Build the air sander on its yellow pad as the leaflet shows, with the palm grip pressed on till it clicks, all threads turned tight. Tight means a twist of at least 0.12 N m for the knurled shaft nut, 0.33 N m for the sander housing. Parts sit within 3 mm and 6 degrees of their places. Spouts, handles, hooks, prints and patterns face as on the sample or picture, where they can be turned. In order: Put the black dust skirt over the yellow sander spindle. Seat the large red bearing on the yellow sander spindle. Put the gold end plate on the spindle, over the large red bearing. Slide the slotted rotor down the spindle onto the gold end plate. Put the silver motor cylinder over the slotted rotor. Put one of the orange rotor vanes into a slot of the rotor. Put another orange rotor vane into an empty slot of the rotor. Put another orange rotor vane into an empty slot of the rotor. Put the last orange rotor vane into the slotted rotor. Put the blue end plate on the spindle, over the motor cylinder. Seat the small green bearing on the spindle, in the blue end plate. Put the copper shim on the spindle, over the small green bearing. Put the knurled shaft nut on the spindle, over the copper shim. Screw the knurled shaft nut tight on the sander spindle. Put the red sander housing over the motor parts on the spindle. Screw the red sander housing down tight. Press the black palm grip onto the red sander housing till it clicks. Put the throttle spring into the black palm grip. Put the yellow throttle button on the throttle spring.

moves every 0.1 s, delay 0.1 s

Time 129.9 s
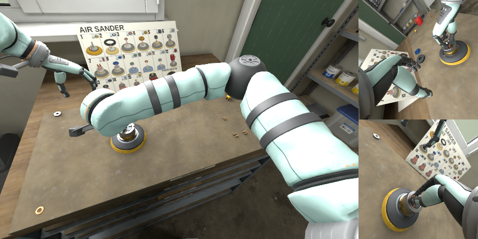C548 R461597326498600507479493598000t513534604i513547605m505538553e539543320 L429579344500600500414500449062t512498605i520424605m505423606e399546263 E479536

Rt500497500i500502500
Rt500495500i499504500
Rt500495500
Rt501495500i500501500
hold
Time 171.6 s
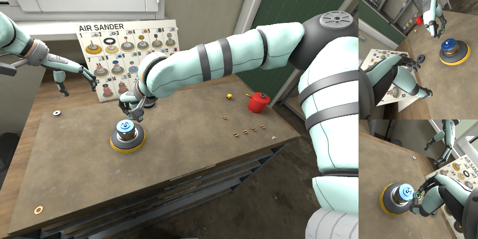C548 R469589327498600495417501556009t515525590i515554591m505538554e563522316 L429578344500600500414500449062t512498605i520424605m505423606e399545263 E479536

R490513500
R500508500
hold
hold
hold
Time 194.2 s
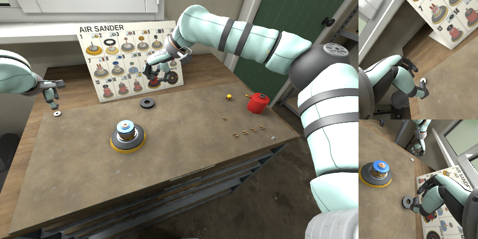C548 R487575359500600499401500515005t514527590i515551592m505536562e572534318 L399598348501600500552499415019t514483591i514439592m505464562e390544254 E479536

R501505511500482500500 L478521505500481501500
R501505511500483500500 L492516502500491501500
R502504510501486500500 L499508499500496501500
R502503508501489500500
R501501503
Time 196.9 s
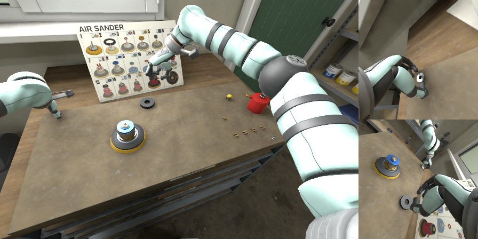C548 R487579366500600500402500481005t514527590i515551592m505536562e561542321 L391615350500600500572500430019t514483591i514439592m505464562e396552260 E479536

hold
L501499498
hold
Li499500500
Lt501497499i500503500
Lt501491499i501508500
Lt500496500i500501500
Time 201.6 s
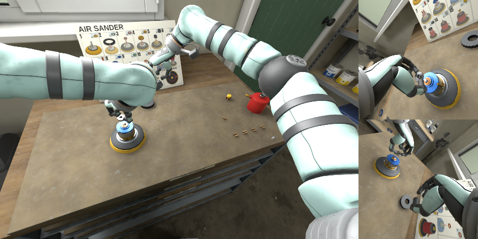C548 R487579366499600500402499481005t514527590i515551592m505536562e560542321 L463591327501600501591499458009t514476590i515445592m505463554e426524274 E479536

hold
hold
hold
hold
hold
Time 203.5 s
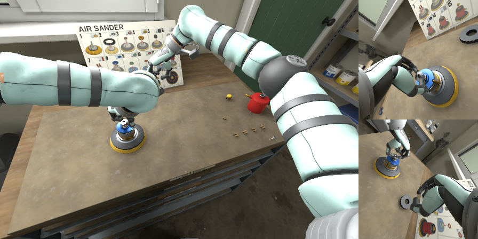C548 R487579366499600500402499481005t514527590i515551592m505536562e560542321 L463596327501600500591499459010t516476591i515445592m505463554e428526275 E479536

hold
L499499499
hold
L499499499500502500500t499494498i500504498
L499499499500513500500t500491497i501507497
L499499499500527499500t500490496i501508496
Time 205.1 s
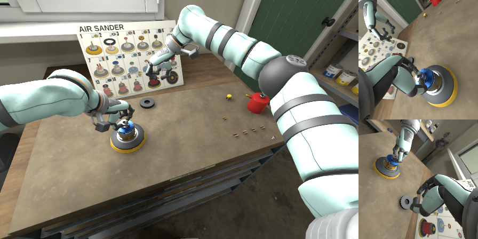C548 R487579366499600500402499481005t514527590i515551592m505536562e560542321 L463596327499600499443498418009t516475591i515445591m505463553e395548260 E479536

L501499500500548499500
L501499500500549499500
L501499499500549499500
L501499499500549500500
L501499499500549500500
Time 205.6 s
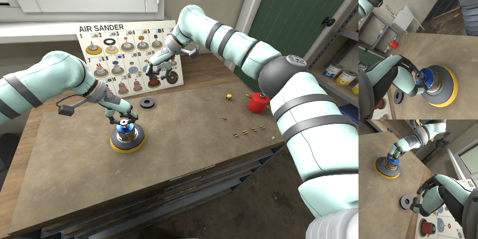C548 R487579366500600500402499481005t514527590i515551592m505536562e560542321 L463596327499600499400499497009t516475590i514445591m505463553e402556265 E479536

L502499498500547500500
L501499498500541500500e547499520
L501499498500533500500
L501499498500519500500
L501499498500507500500
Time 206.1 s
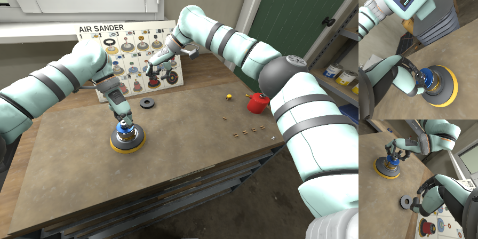C548 R487579366499600500402499481005t514527590i515551592m505536562e560542321 L463596327499600500424499565009t516475590i514445591m505463553e423556276 E479536

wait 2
Lt499493497i501507497
Lt500498499i501503499
L500498498t500501500i500499500
Lt500501500
Lt500502500i500498500
Lt499503500i499497500
Lt499503500
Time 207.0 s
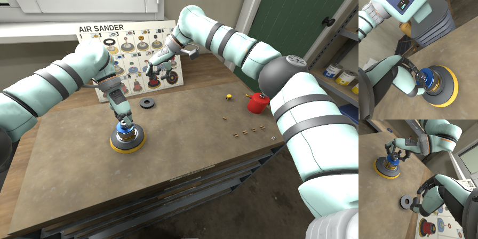C548 R487579366499600500402499481005t514527590i515551592m505536562e560542321 L464596327499600500426499567011t516477590i515443591m505463553e426555277 E479536

Lm500501502
L500499498500498500500t499502500m500500505
L500499498500486500500m500501506
L500498497500473500500m500500505
L498498497500463500500m500500504
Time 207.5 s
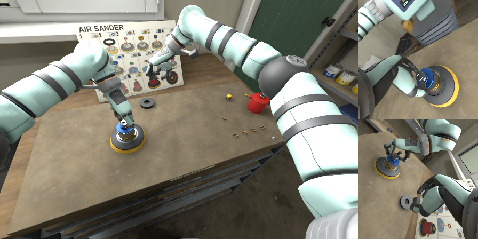C548 R487579366499600500402499481005t514527590i515551592m505536562e560542321 L464596327499600500420499560016t515481590i514441591m505463557e423556276 E479536

L498499498500455500500m500500503
L499499498501452500500
L499498498501451499500
L499498498500451499500
L500499498500452499500
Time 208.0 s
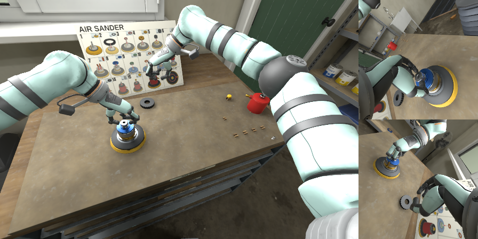C548 R488579366499600500402499481005t514527590i515551592m505536562e561542321 L464596327498600499402498481016t514481590i514441591m505464562e402560265 E479536

L500499498501452499500
L500498499501452499500
L500498499500452500500
L500498499500452500500
L500498499501451500500
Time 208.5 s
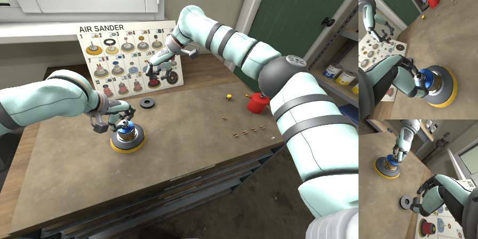C548 R487579366500600500402499481005t514527590i515551592m505536562e561542321 L463596327500600499456499410016t514481590i514441591m505464562e395551260 E479536

L500498499501451500500
L500498499500452500500
L500498499500451500500
L500498499500451501500
L500497499499452501500
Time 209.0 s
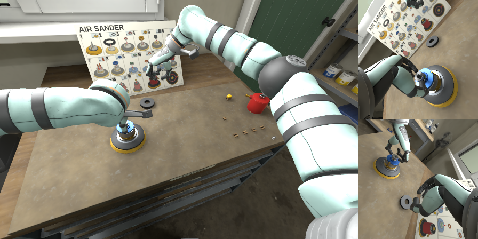C548 R487579366500600500402499481005t514527590i515551592m505536562e560542321 L463596327501600500545499411016t514481590i514441591m505464562e408541269 E479536

L500497499500458501500
L500498498500467501500
L500498498500481500500
L500498498500494500500
hold
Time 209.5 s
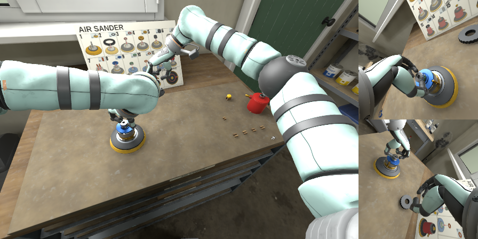C548 R487579366499600500402499481005t514527590i515551592m505536562e560542321 L463596327500600501591500459016t514481590i514441591m505464562e426530275 E479536

hold
L500498499
hold
Lt500495500i500505500
hold
Li500505500
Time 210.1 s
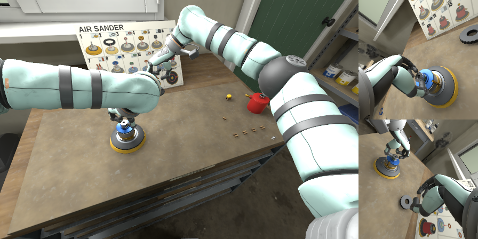C548 R487579366499600500402499481005t514527590i515551592m505536562e560542321 L463596327500600500591500459015t514480590i514442591m505464562e426530275 E479536

Lt500502500i501505500
Lt500500499i501502499
Lt500496498i501505497m500500498
Lt501491497i501507496m500500497
hold
L500498498500507500500t501491497i502509496m500500497
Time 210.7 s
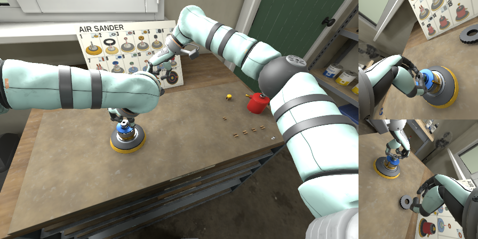C548 R487579366499600500402499481005t514527590i515551592m505536562e560542321 L463596327500600500591500459010t514477590i515446591m505464560e427530275 E479536

L500498498500520500500t501493498
L499499499500532500500m500500497
L499499499500542500500t500493497
L500500499500547500500t500492497i501510496m500500497
L500500499500548500500
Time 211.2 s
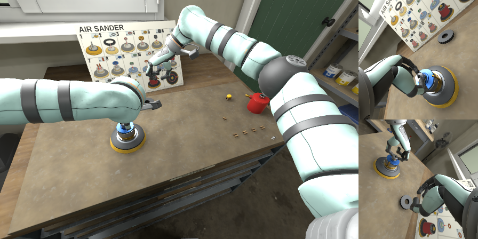C548 R487579366499600500402499481005t514527590i515551592m505536562e560542321 L463596327500600500556500417009t515476590i516446592m505464556e414536272 E479536

L499499499500548499500m500500498
L499500499500549499500
L499500498500549500500
L500500498500548500500m500499499
L500500499500548499500
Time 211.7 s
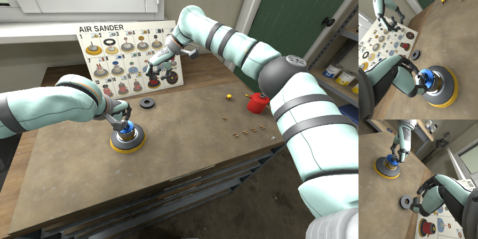C548 R487579366499600500402499481005t514527590i515551592m505536562e560542321 L463596327499600499467499405009t515476590i515446592m505463554e397550261 E479536

L499500499500549499500
L499500499500548500500
L499500499500548500500
L500500499500549499500
L500500499500549499500
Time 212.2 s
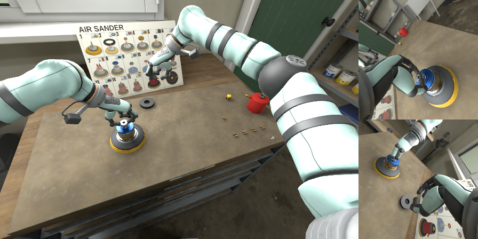C548 R487579366499600500402499481005t514527590i515551592m505536562e560542321 L463596327499600500405499469009t516476590i515446592m505463553e398557262 E479536

L500500499500548500500
L500500499499548500500
L500499499499545500500
L500499498500539500500
L500499498500526500500
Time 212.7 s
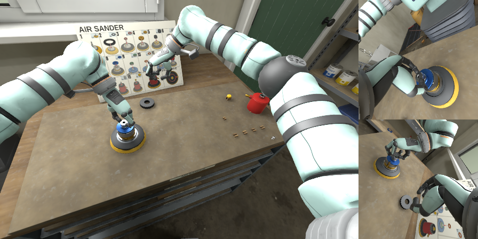C548 R487579366499600500402499481005t514527590i515551592m505536562e560542321 L464596327501600500416500554009t516476590i515446592m505463553e417557274 E479536

L499499499500511501500
L499499499500503501500
hold
hold
Lt499496499i500505498
L500498498500498500500t499500500i500501500
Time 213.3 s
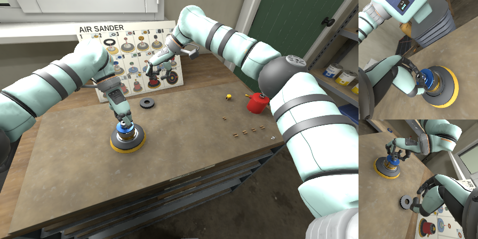C548 R487579366499600500402499481005t514527590i515551592m505536562e560542321 L464596327500600500426500567009t516476590i515446592m505463553e425555277 E479536

L500498498500487500500t500501500i500499500
L500499499500473500500t500502500i500498500e477516490
L499499498500462500500t500503500i500498500
L499499497500455500500t500503500i500497500
L499498498500452499500t500504500i500496500
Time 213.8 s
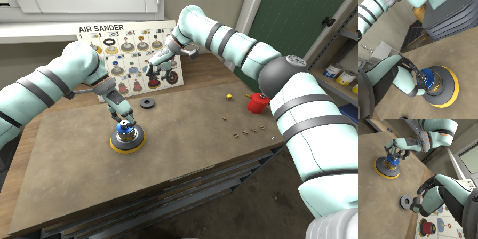C548 R487579366499600500402499481005t514527590i515551592m505536562e560542321 L464596327499600500407499536013t516478591i515443592m505463553e414560272 E479536

L499498498500451499500t500502500m500500501
L500499498500452499500t499500500i499498499m500501505
L500499498500452499500m500500505
L500499499500452500500i500500499m500500505
L500499499500452500500t499500500i500501500m500500505e493488496
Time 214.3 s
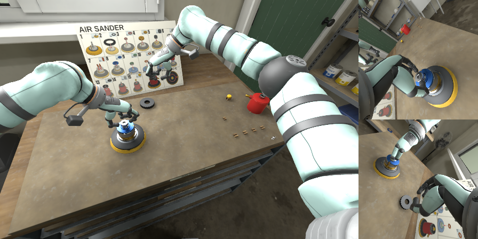C548 R487579366499600500402499481005t514527590i515551592m505536562e561542321 L463596327499600500415499447017t515481591i514440592m505463557e397561260 E479536

L500499499500452499500
L500498499501451499500m500500503
L501498499501451500500
L501498499500451500500
L500498500500452500500
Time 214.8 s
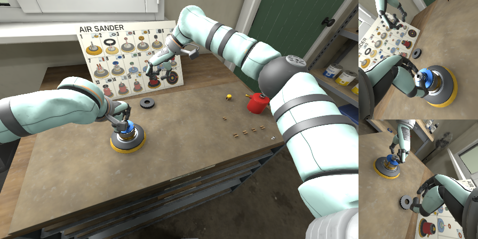C548 R487579366500600500402499481005t514527590i515551592m505536562e560542321 L463596327500600500491500400016t514481591i514440592m505463562e398553263 E479536

L500498500500452501500
L500499499499451501500e541468521
L500498498499452501500
L500497498500458501500
L500498499500467500500
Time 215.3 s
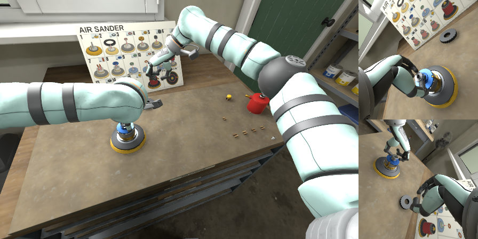C548 R487579367499600500402499481005t514527590i515551592m505536562e560542321 L463596327500600500574500433016t514481591i514441592m505463562e417538273 E479536

L499498499500481500500
hold
hold
L500498498
hold
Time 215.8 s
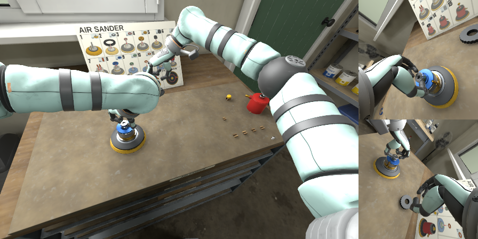C548 R487579366499600500402499481005t514527590i515551592m505536562e560542321 L463596327500600500591500459016t514481591i514441592m505463562e426533276 E479536

hold
hold
L500499498
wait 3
Lt500495500i500505500
hold
Li501505500
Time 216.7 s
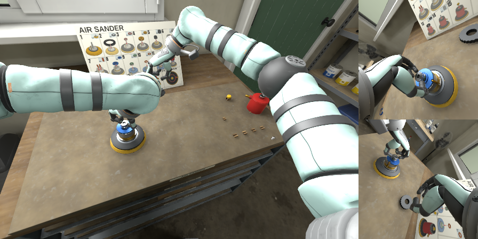C548 R487579367499600500402499481005t514527590i515551592m505536562e560542321 L463596327500600500591500459015t514480591i514442592m505463562e426533276 E479536

Lt500499500i500500499
Lt500499499i501504498m500500499
Lt500496498i501507497m500500497
Lt501493497i502510496
Lm500500497
L501498499500507500500t501495498i501507497m500500497
L501499499500520500500t500497499i500505499
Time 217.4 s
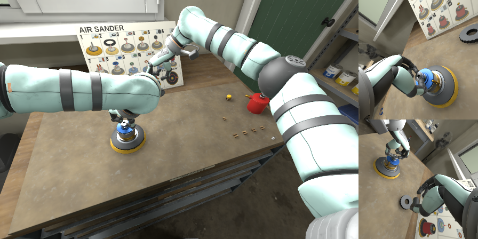C548 R487579366499600500402499481005t514527590i515551592m505536562e560542321 L463596327500600500590500457010t514477590i515445591m505463559e426533276 E479536

L500499499500532500500i501506498m500500497
L500499499500542500500t500496498i501507497
L500499499500547499500t500495498i501508497m500500498
L499499498500548499500t501494498i502508496m500500498
L499499498501549500500t501493498i502509496m500500498
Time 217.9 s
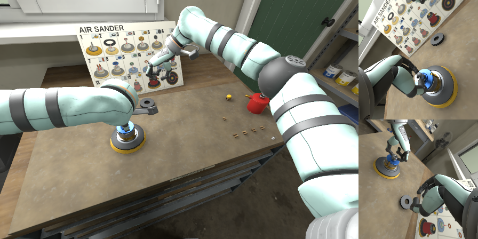C548 R487579366499600500402499481005t514527590i515551592m505536562e560542321 L464596327500600499541499409009t514476590i514445592m505463555e410543270 E479536

L499499498501549500500m500499498
L500499499500549500500
L500499499500549500500
L499499499500548499500
L499499499500548499500e500519498
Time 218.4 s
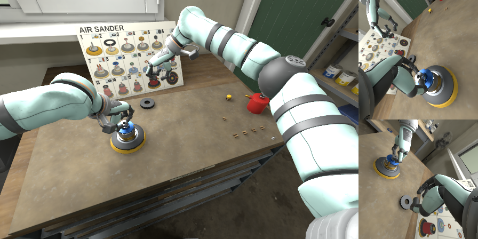C548 R487579367499600500402499481005t514527590i515551592m505536562e560542321 L463596327499600499450499413010t515476590i515445592m505462553e396554260 E479536

L500499499500548499500
L500499499500548499500
L500499499500549500500
L500499499500549500500
L500499499500548500500
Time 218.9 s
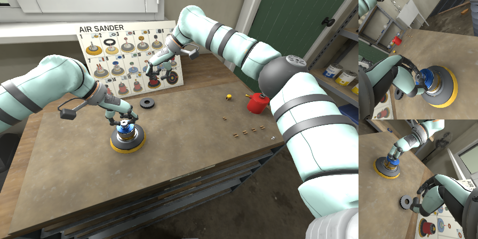C548 R487579366500600500402499481005t514527590i515551592m505536562e560542321 L463596327499600500401499488010t516476590i515446592m505462553e401561264 E479536

L500499499500548500500
L501499499500545500500
L501499499500538500500
L500499499500526500500
L500499499500511501500
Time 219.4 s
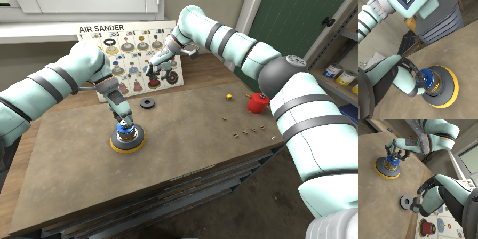C548 R487579366500600500402499481005t514527590i515551592m505536562e560542321 L464596327501600500422501563010t516476590i515446592m505462553e422557275 E479536

hold
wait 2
Lt499496499i500505498
Lt499500500i500501500
Lt500501500i500499500
Lt500502500i500498500
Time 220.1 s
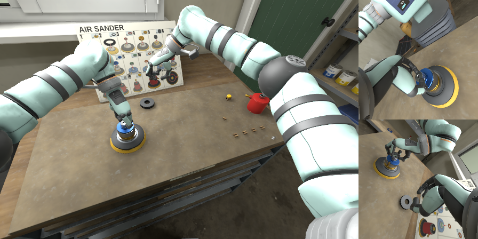C548 R487579366499600500402499481005t514527590i515551592m505536562e560542321 L464596327501600500426500567010t516476590i515445592m505462553e425556277 E479536

Lt500503500i500498500
Lt500503500i500497500
Li500497500
Lt499502500m500501503
Lt498501500i499499499m500500505
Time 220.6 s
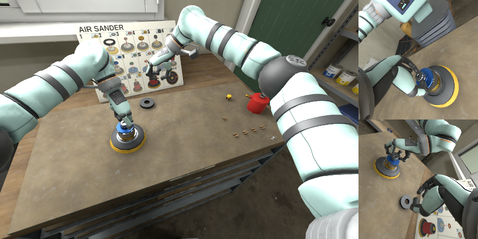C548 R487579366499600500402499481005t514527590i515551592m505536562e560542321 L464596327500600500426500567016t516480590i515441592m505462553e426556277 E479536

Lm500500505
L500498498500493500500m500500505
L500498498500480500500m500501504
L499498497500468500500m500501503
L498499497501458500500m500500502
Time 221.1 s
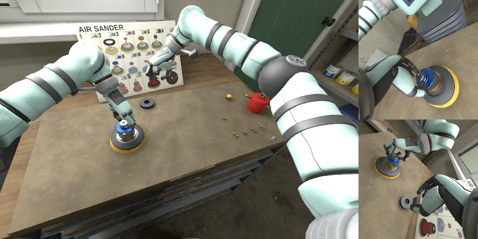C548 R487579366499600500402499481005t514527590i515551592m505536562e560542321 L464596327500600500413500550016t515481590i514440591m505463561e421557275 E479536

L499499498501453500500
L499498499500452499500m500500501
L500498499500451499500
L500499498501451499500
L500498498501452499500
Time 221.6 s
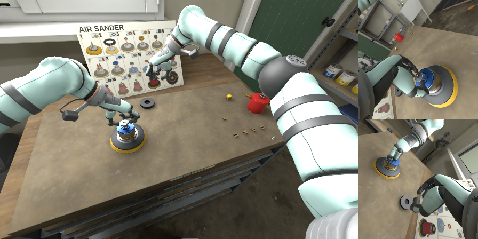C548 R487579366499600500402499481005t514527590i515551592m505536562e561542321 L464596327499600500407499463016t514481590i514440591m505463562e401561263 E479536

L500498498500452499500
L501498499500452499500
L501498499500452500500
L500498499500452500500
L500498499501452500500
